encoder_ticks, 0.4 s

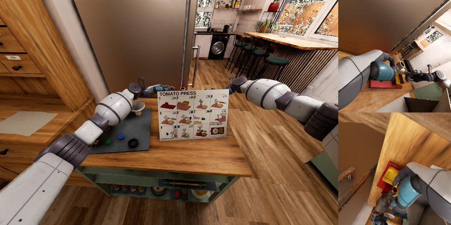R joints 97 54 -80 58 -44 64 -83, 897 -389 128, 36 93 -3, -1 -2 -100, 42, tips 21 27 153, 30 89 155, 6 89 154. L joints 86 17 -56 61 112 -47 25, 890 -141 169, -38 -88 -27, -92 35 18, 0, tips 45 -95 117, 41 -136 150, 7 -50 80. Torso joints 449. Base. Head -10 41. Camera 214 -14 594, 75 -13 -65, -17 -99 0
3153,2662,1138,2708,1543,2778,1104,42,21,27,153,30,89,155,6,89,154,3026,2238,1415,2739,3319,1513,2329,0,45,-95,117,41,-136,150,7,-50,80,449,0,0,2048,1939,2513

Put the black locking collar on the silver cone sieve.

3157,2688,1128,2687,1569,2811,1065,42,21,26,153,30,89,155,6,89,154,3027,2238,1415,2740,3319,1513,2330,0,44,-96,117,40,-135,150,7,-50,80,448,0,0,2048,1939,2513
